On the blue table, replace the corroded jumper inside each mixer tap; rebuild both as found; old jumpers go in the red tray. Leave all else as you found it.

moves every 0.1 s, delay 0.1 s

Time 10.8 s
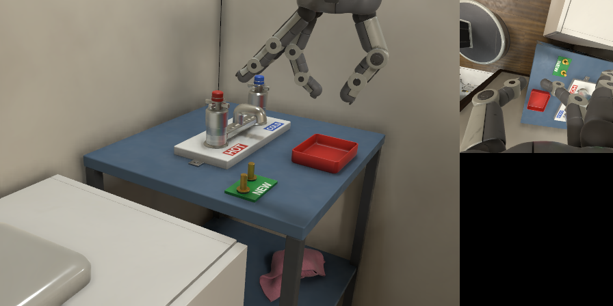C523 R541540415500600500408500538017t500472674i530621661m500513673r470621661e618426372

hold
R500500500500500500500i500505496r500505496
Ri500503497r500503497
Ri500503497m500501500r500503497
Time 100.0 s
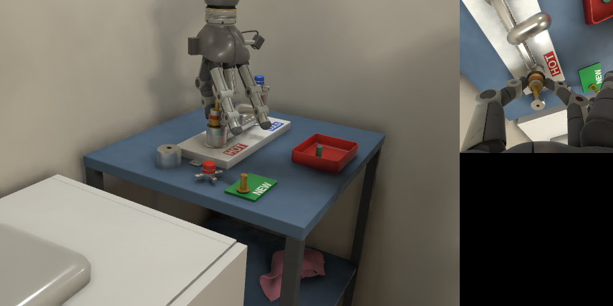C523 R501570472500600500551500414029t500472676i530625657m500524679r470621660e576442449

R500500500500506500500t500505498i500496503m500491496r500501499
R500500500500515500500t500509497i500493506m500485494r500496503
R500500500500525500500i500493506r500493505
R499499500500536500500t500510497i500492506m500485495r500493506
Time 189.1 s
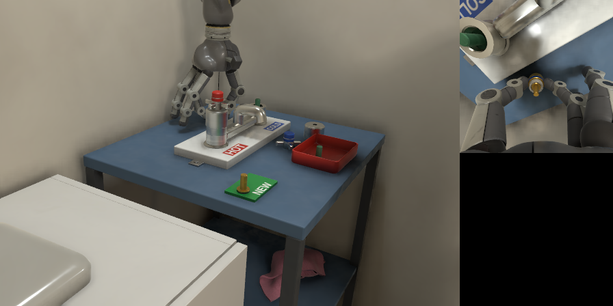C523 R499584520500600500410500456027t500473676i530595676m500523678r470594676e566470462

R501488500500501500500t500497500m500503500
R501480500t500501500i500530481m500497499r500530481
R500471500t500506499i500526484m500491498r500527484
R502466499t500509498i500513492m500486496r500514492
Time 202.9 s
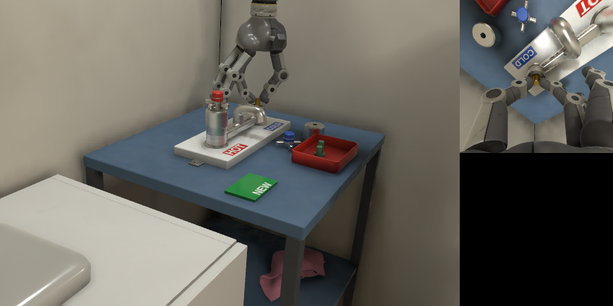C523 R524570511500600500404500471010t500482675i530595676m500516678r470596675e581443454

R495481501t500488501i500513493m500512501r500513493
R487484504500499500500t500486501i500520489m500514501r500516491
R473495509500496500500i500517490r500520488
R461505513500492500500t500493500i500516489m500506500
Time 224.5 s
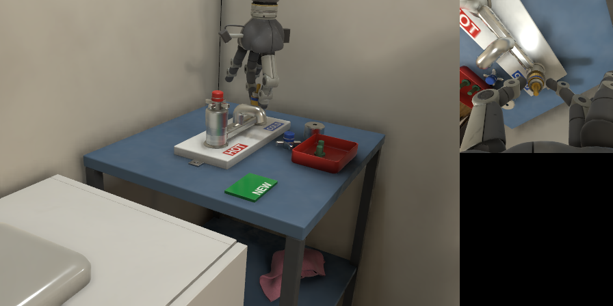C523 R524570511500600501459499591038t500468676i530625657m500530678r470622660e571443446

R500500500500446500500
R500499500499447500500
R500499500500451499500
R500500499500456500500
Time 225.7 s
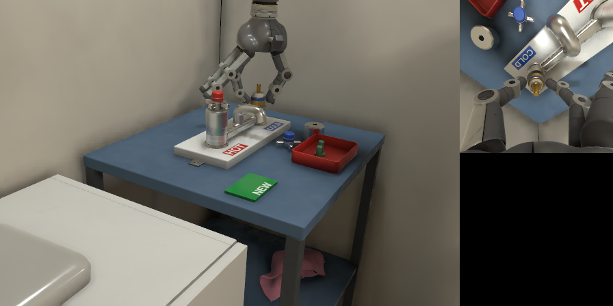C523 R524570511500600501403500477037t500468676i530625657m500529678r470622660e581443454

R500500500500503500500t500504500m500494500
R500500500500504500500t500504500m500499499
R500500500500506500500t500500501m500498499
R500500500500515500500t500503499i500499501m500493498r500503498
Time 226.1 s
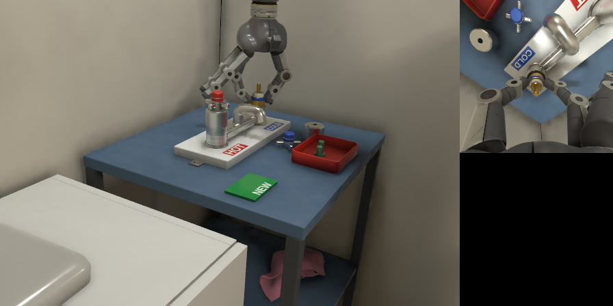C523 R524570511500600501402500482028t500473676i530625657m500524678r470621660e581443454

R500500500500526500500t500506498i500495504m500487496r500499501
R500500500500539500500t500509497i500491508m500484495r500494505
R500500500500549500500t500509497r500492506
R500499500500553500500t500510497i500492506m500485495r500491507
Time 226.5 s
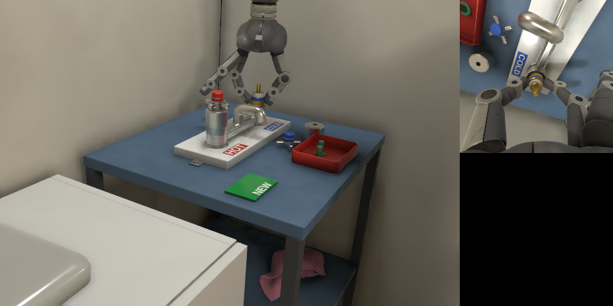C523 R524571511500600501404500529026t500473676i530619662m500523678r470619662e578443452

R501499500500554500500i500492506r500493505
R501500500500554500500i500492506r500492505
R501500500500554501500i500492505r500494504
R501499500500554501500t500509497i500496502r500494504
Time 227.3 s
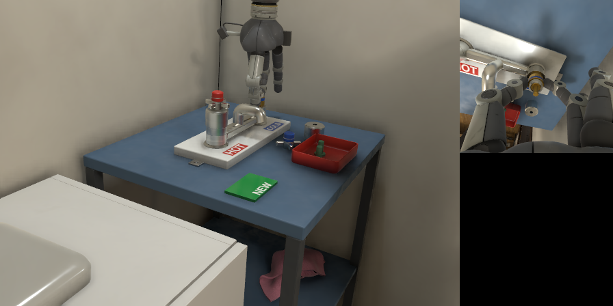C523 R524571511500600501537499593026t500473676i530604672m500523678r470602673e565444441

R500500500500554500500
R500499500500554500500i500496502
R500499500500554500500
R500500500500554500500r500498501
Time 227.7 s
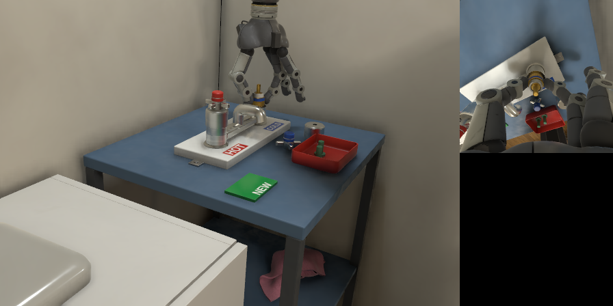C523 R524571511500600500594500535026t500473676i530598675m500522678r470599675e558447435

R500499500500553500500
R500500500500550500500i500498500r500498501
R500500500501544500500
R500499500501533500500
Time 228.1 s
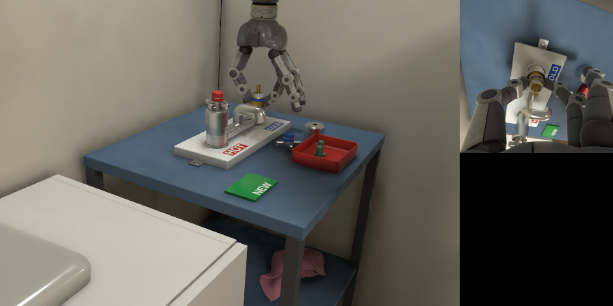C523 R524571511500600500591500459026t500473676i530596676m500523678r470597676e551452430

R500499500500522500500t500507498m500489497
R501500500500510500500t500502499m500496499
Rt500499500m500501500
R501500500500497500500t500498500m500502500
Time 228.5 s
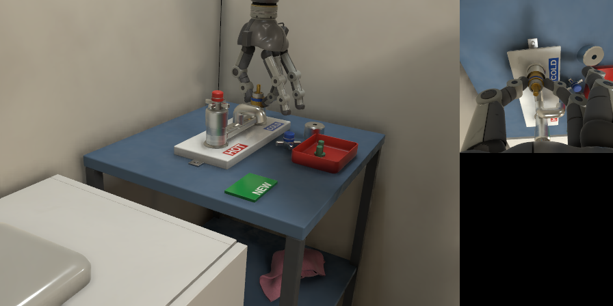C523 R524571511500600500576500435027t500473676i530595676m500523678r470597676e548454427

R500500500500494500500t500497500m500503500
R500500501500485500500t500496500m500504500
R501500500500473500500t500496500i500515493m500505500r500514492
R501500500500460500500t500498500i500520489r500517490
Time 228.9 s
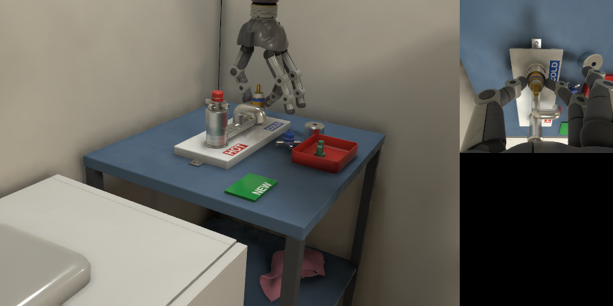C523 R524571511501600500586500450034t500469676i530595676m500527678r470597676e549453428

R500499500500451500500r500516490
R500500500500447500500i500514490r500514490
R500500500500446500500i500511491r500512491
R500500500500445500500i500509493r500509493
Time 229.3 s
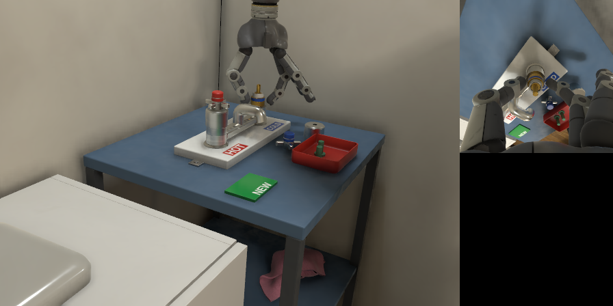C523 R524571511500600501598499522039t500468676i530618663m500530678r470618663e555449433

R499499500500446500500
R500499500499446500500r500502498
R500499500499446500500
R500500500500446500500r500501499
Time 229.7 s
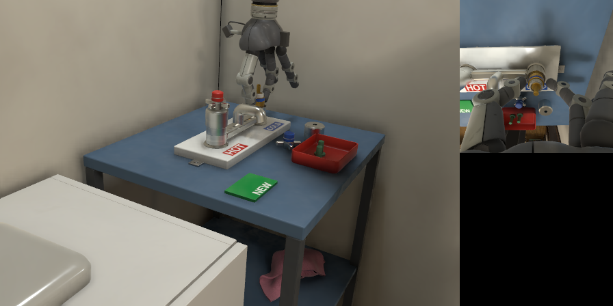C523 R524571511500600501558500582039t500468676i530624657m500530678r470624658e562445439

R499500500500446500500
R500500500500447500500
R500500500500446500500
R500500500500446500500
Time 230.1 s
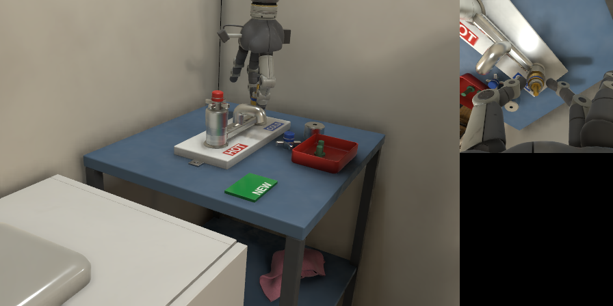C523 R524571511500600501469499595039t500468676i530624657m500530678r470624657e569443444

R500500500500446500500
R500500500500447499500
R500500499500447499500
R500500499500450500500
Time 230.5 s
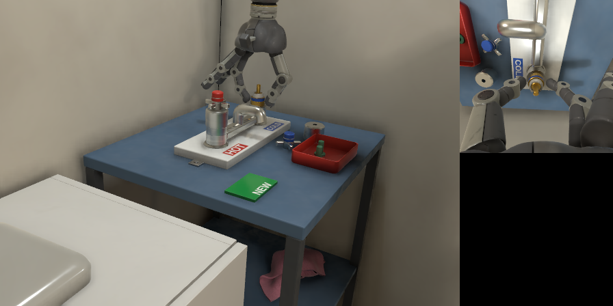C523 R524571511500600501409500541039t500468676i530624657m500530678r470624657e575443450

R501500500500456500500
R501500500500467500500
R500500500500478500500
R499500500500489500500
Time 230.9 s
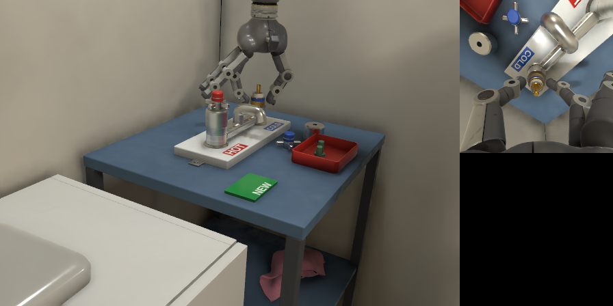C523 R524571511500600501402500483039t500468676i530624657m500530678r470624657e580443454

R500500500
hold
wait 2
Rt500505500m500494500
R500500500499501500500
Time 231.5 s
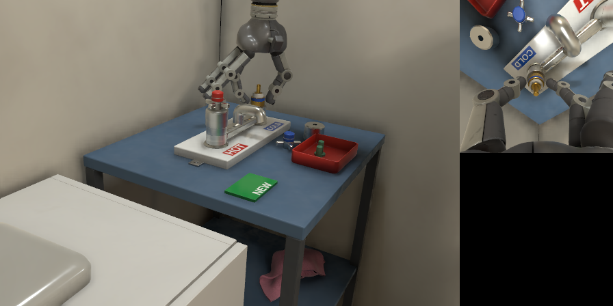C523 R524571511500600501403500477039t500468676i530624657m500530678r470624657e581443454

R500500500499502500500t500505500m500494500
R500500500500502500500t500505500m500494500
R500500500501503500500t500504499m500494498
R500500500500506500500t500512496i500497502m500481493r500495504
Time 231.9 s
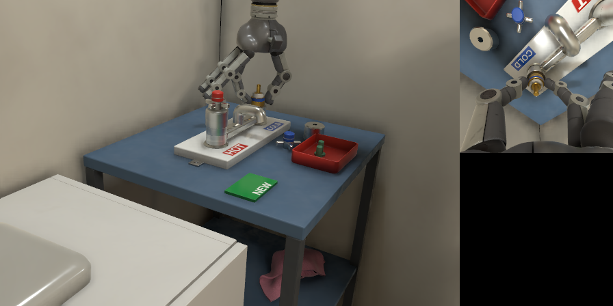C523 R524571511500600500402500479030t500472676i530624657m500525679r470624657e581443454

R500500500500515500500t500520492i500493506m500469486r500493506
R500500500500526500500t500523491i500493506m500466484r500493506
R500499500500538500500t500523491i500492506m500466484r500492506
R500499500500547500500i500492506r500492506
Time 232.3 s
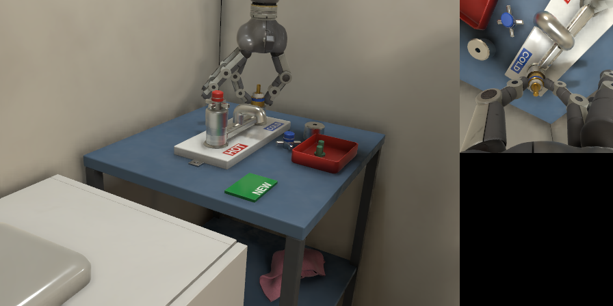C523 R524571511500600500400500502025t500474675i530619662m500523678r470619662e579443453

R500499500500551500500i500492506r500492506
R500499500500552500500i500492505r500492505
R500499500500553500500i500492505r500492505
R500499500500552500500
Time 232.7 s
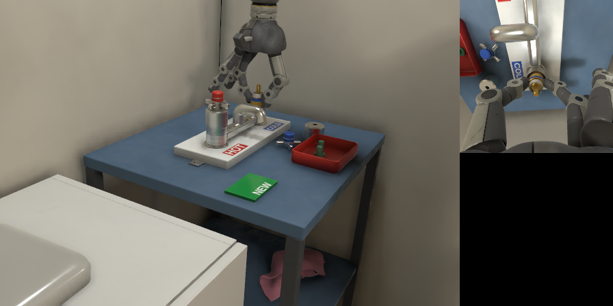C523 R524571511500600500429500570025t500474675i530610669m500523678r470609669e573443448

R500499500500548500500i500494504r500493504
R500499500500543500500
R501499500500533500500
R501499500500521500500i500500499r500497501
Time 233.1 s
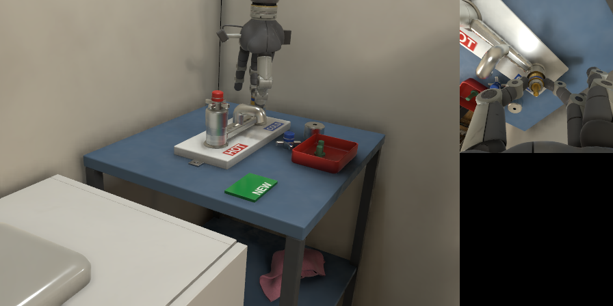C523 R524571511500600500494500600025t500474675i530602674m500523678r470601674e568444443

R500499500500511500500
Ri500500499r500498501
Ri500496502r500497501
Ri500494503r500496501
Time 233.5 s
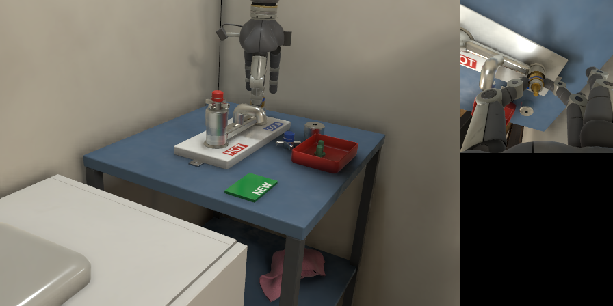C523 R524571511500600500515500599025t500474675i530601673m500523678r470598675e566444442

hold
hold
hold
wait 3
R500498500500510500500
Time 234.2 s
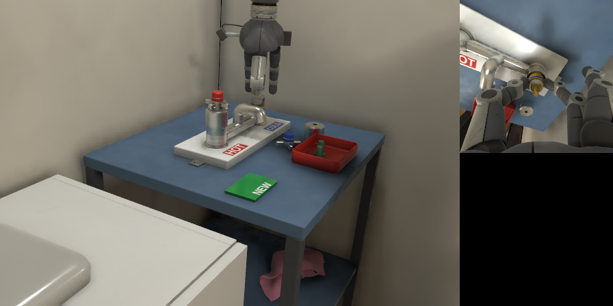C523 R524571511500600500515500599025t500474675i530596676m500523678r470594676e566444442

R501498500500522500500
R501499500500533500500
R501499500500542500500
R501499500500545500500
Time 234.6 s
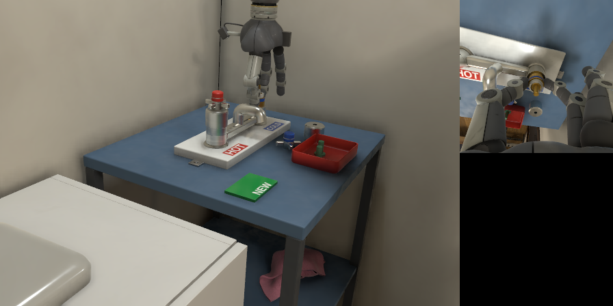C523 R524571511500600501544499590025t500474675i530596676m500523678r470594676e563445440

R500499500500545500500
R500498500500542500500
R500498500500537501500
R500499500500528501500
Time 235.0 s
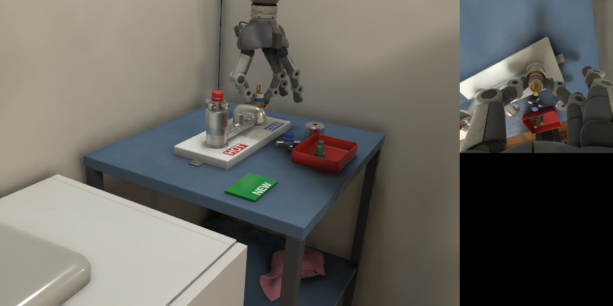C523 R524571511501600500590499543024t500474675i530596676m500522678r470594676e558447435

R501498500500520500500
R500498500500511500500
hold
hold
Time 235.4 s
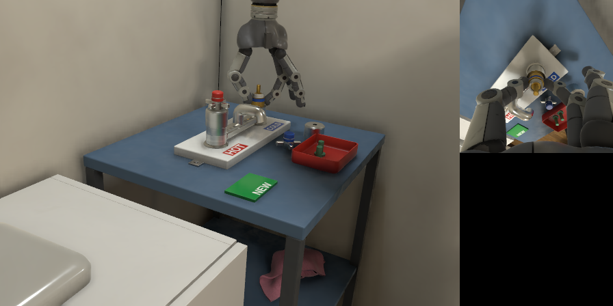C523 R524571511500600500599500514024t500474675i530596676m500522678r470594676e555449433

R500499501500500500500t500517494i500499500m500474490
Rt500506498m500491497
R500499501500500500500t500499500i500501500m500501500
Rt500498500i500501500m500502500
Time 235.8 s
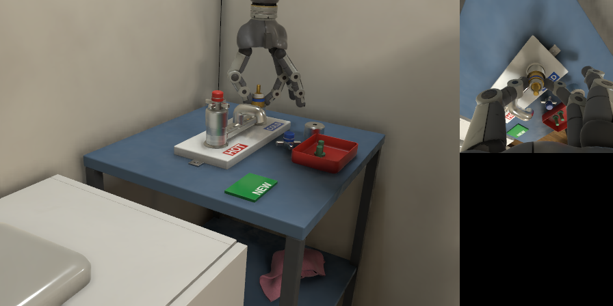C523 R524571511501600501599499514025t500474675i530595676m500523678r470594676e555449433

R501498500t500497500m500502500
R501496500500501501500t500496500m500503500
R500492499t500494500i500514492m500505500r500514493
R500487499t500496500i500517490r500516491
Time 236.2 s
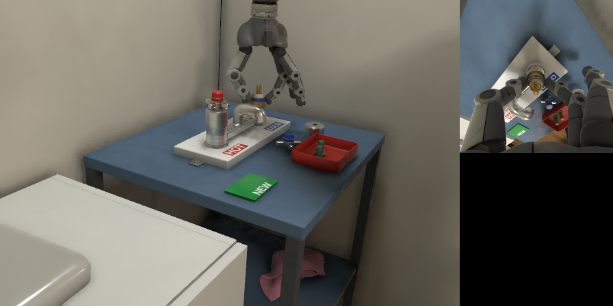C523 R524570511500600501599500514032t500471676i530596676m500526678r470594676e556448433

R500477499t500491500i500520488m500510500r500521488
R501470500i500515489r500517489
R503470500i500511491r500514490
R506477498
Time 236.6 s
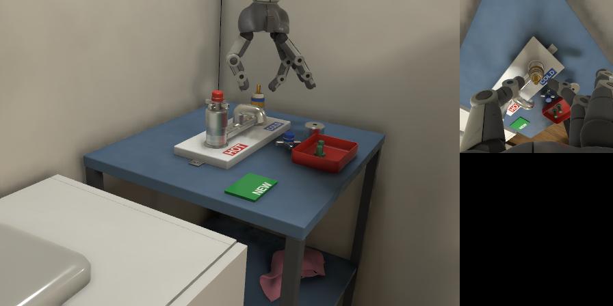C523 R524560511499600501599500513048t500463676i530618663m500535678r470616664e558443430

R515492495i500506494r500505496
R525506492i500507494
R534518490499502499500
R538524489500504499500i500503497
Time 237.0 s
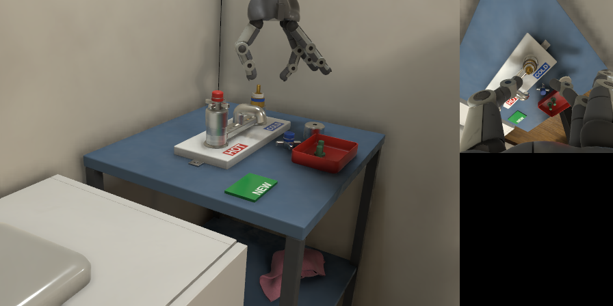C523 R531556508500600501599500514053t500460676i530619662m500537678r470625657e562438428

R539528488500508500500i500504496
R538528488500511500500
R532525490500511500500i500505496
R525520492500509500500
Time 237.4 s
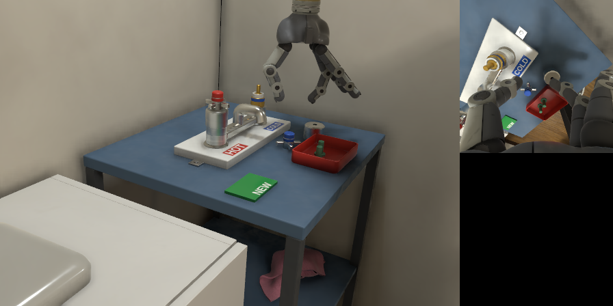C523 R547568503500600500600500502053t500460676i530620661m500537678r470625657e564436428

R518515494500506499500i500504496
R513510496500503499500i500501499
R508506497
R505504498
